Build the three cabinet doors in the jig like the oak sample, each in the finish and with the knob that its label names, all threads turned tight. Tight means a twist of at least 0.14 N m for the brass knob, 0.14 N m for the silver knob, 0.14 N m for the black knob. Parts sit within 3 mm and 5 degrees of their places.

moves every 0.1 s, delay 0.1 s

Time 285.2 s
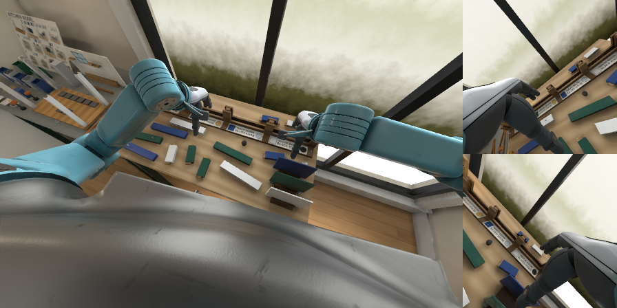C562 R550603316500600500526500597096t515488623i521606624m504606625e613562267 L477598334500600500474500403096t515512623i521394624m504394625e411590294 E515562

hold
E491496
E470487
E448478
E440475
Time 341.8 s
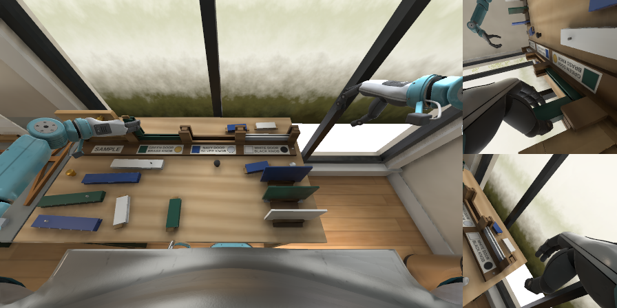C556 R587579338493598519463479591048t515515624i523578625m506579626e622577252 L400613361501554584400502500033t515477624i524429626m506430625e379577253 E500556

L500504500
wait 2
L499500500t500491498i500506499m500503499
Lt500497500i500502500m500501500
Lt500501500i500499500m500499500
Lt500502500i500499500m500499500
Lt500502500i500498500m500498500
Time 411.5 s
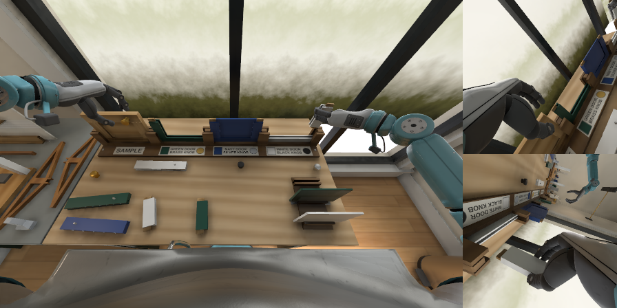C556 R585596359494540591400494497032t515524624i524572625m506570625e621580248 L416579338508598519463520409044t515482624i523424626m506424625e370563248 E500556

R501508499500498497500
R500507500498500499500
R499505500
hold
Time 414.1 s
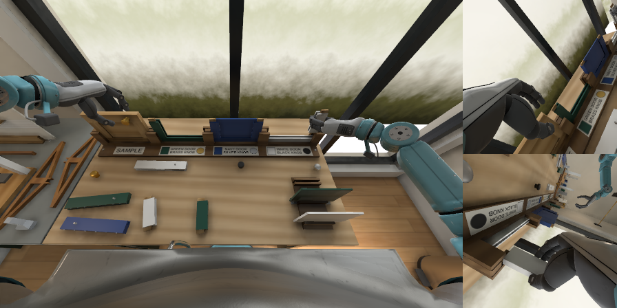C556 R585605359498542591400500498032t513525624i523572625m506570625e619583247 L416579338508598519463520409044t515482624i523424626m506424625e371563248 E500556

R500487500
R500487500501500501500
R501492499503501502500
R502498499504501503500
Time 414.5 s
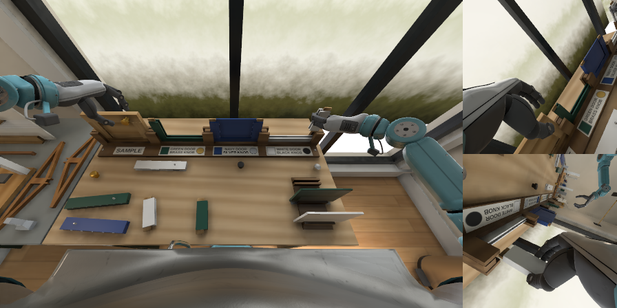C556 R585601359498542591400500498032t516524624i523572625m506569625e621581247 L416579338508598519463520409044t515482624i523424626m506424625e371563248 E500556

R501502499504501502500
R501503499
R500503499501500501500t501516496
R500503500
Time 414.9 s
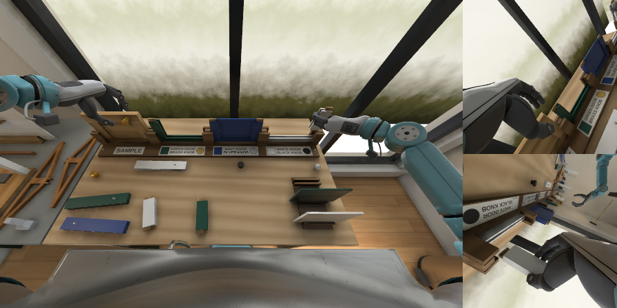C556 R586601358498537593400497499032t516524624i523572625m506569625e619583245 L416579338508598519463520409044t515482624i523424626m506424625e370563248 E500556

hold
hold
hold
R500499500500500499500
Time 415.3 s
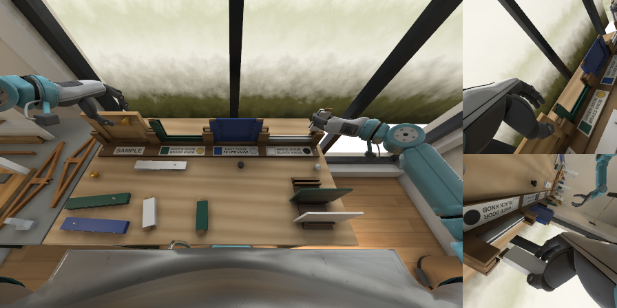C556 R586601358498537593400496499032t516524624i523572625m506569625e619584245 L416579338508598519463520409044t515482624i523424626m506424625e370563248 E500556

R500498501500500497500
R500496501500500496500
R499495501500499496500
R499497500500499496500
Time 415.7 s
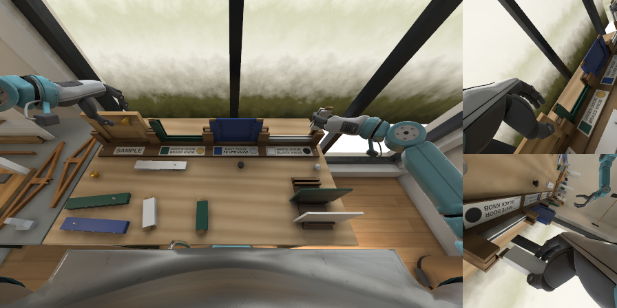C556 R586600359499537593400501499032t516524624i523572625m506569625e620583246 L416579338508598519463520409044t515482624i523424626m506424625e370563248 E500556

R499500500
R500501500500500499500
R500502500t500516497
hold
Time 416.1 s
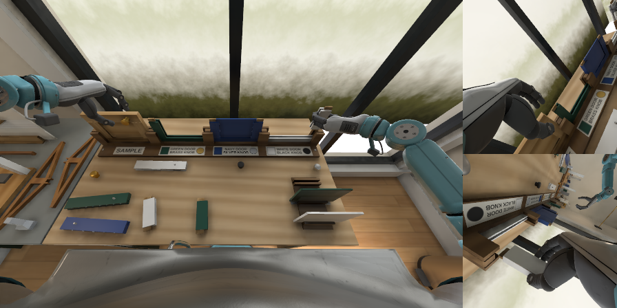C556 R586600359500537593400504498032t516524624i523572625m506569625e620582246 L416579338508598519463520409044t515482624i523424626m506424625e370563248 E500556

hold
hold
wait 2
R500500500500500501500
R499500500500501502500
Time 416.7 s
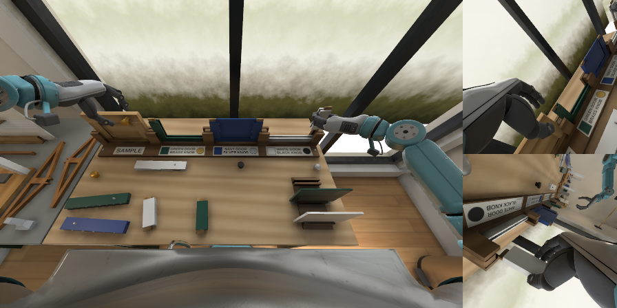C556 R586600359500537593400504498032t514524624i523572625m506570625e620582246 L416579338508598519463520409044t515482624i523424626m506424625e370563248 E500556

R499501500501501502500
R500505500
R500508500
R500510500
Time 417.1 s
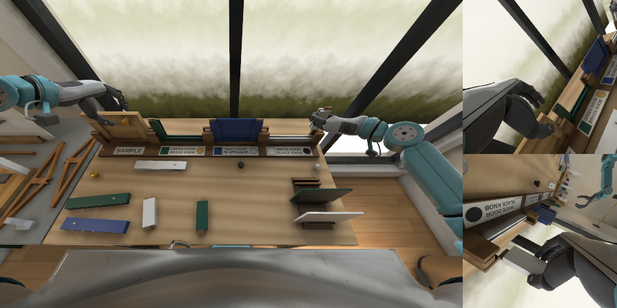C556 R585601359500536593400501499032t514524624i523572625m506570625e619583246 L416579338508598519463520409044t515482624i523424626m506424625e370563248 E500556

R500511500
R500511500t503516496
R500509500
R500505500
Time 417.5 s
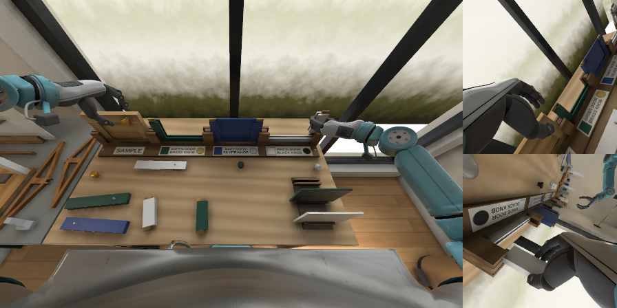C556 R585606359499536593400501499032t514524624i523572625m506570625e618586245 L416579338508598519463520409044t515482624i523424626m506424625e370563248 E500556

R500503500
hold
hold
hold
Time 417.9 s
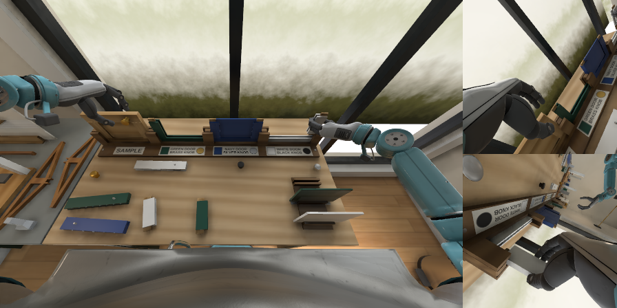C556 R585607359499536593400501499032t515524624i523572625m506569625e617587245 L416579338508598519463520409044t515482624i523424626m506424625e370563248 E500556

R501505499499501499500
R502511499
R502514499499501499500
R501513500e499502500
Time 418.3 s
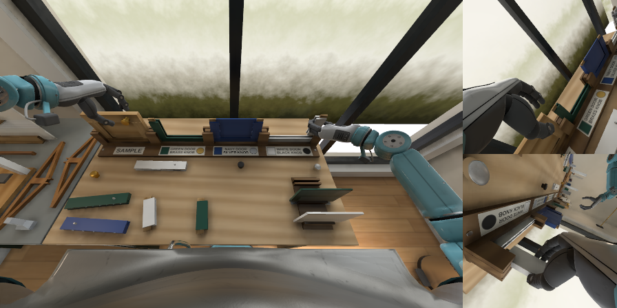C556 R586610359501537593400502500032t515524624i523572625m506569625e616587245 L416579338508598519463520409044t515482624i523424626m506424625e370563248 E500556

R501511500e499501500
R501508500e498502500
R501506499e498502500
Re499501500
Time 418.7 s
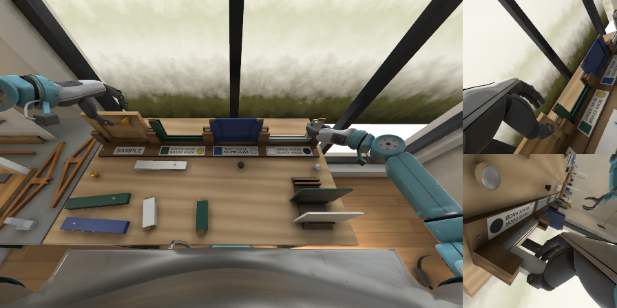C556 R586614359501537593400503500032t515524624i523572625m506569625e616588245 L416579338508598519463520409044t515482624i523424626m506424625e371563248 E500556

R501502500
hold
hold
R501501500t500508498i500495499m500497499 L502506495498503499500t500502500i500497500m500498500
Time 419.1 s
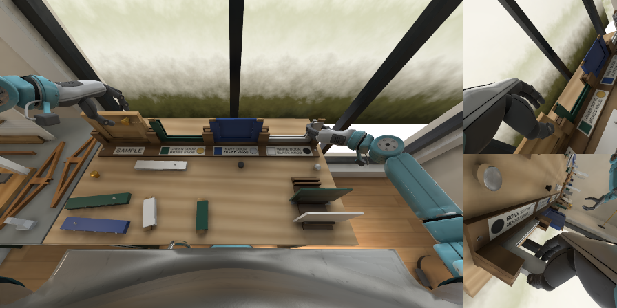C556 R586615359501537593400503500032t515524624i523572625m506569625e615589245 L416579338508598519463520409044t515482624i523424626m506424625e371563248 E500556

R501500500t501500500i500499500m500499500 L503513487495507498500
Rt500499500i500501500m500501500 L505523477492513497500
Rt500498500i500501500m500502500 L507532469489519496500
Rt500498500i500502500m500502500 L508538464487522495500
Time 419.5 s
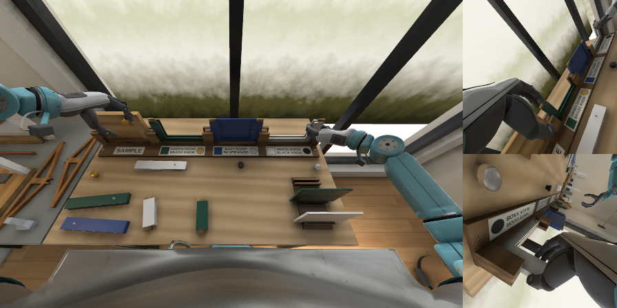C556 R586615359501537593400503500035t515522625i523574625m506571625e615588245 L418586331513599509451514414047t515484624i523422626m507422625e370562245 E500556

R500500499t500497500i500503500m500503500 L509541461486523494500
R500498495t500497500i500504500m500504500 L510542460485523494500
R500496490i500502500 L509542460485523494500
R499492482i500499500m500501500 L509542461486523494500
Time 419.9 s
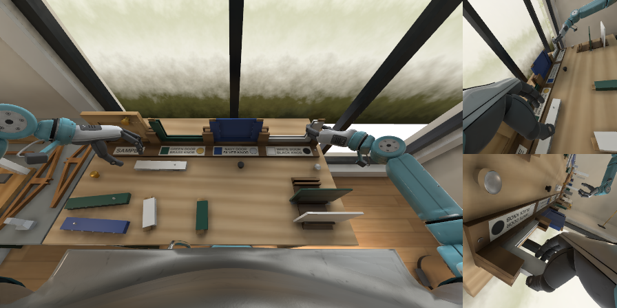C556 R586614357501538593400503500041t515520625i523577625m506575625e616588244 L422604313520597484426504433048t515484624i523422626m507422625e370566240 E500556

R499489475499501501500t500498500 L510542461486523495500
R500486476496504503500 L510540462486523495500
R499485482493507506500 L509537465487521495500
R498484490490510510500 L507528474490516496500
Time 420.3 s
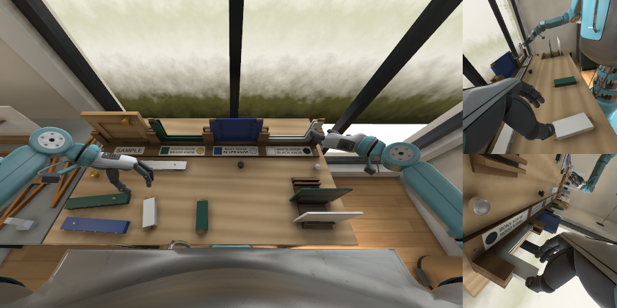C556 R586609348504541591400500504042t515518624i523576625m506575625e621583236 L426621296518589458408500460048t515484624i523422626m507422625e374574241 E500556

R498483494488512512500m500501500 L505519483494510498500
R498482496486513514500 L502509492497505500500
R497481496485514515500e510480504 L501503497
R497479497483517516500e501498502
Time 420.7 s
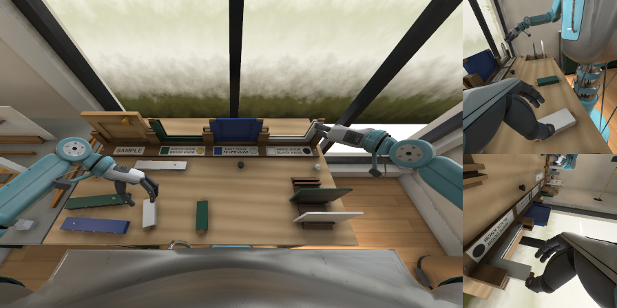C556 R586603345510558581404485523043t515518624i523576625m506576625e629570235 L427627289514585449404500473048t515484624i523422626m507422625e377579243 E500556

R498477497482519518500
R500475497481520519500
R500475496480520519500
R499475496480521519500
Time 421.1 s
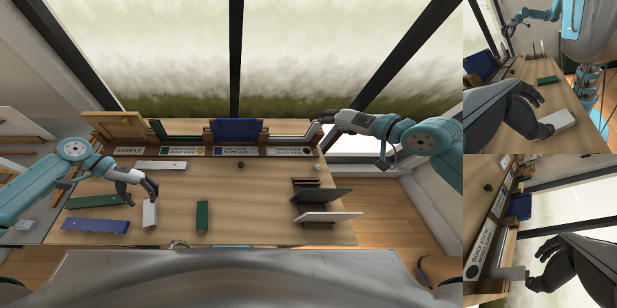C556 R585594343512580559420473553043t515518624i523576625m506576625e629571237 L427627289514585449404500473048t515484624i523422626m507422625e378579243 E500556

R499475496480521519500
R500476496480521520500
R501477497480520519500
R500482497484516515500
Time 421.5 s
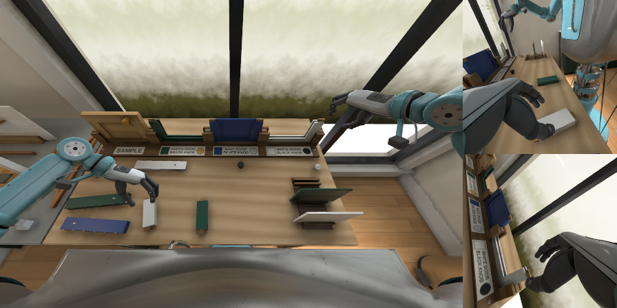C556 R585584340501595531448474581043t515518624i523576625m506576625e628570245 L427627289514585449404500473048t515484624i523422626m507422625e378579243 E500556

R500487498490511510500
R500494499495506506500
R500498500498502502500
R500500500
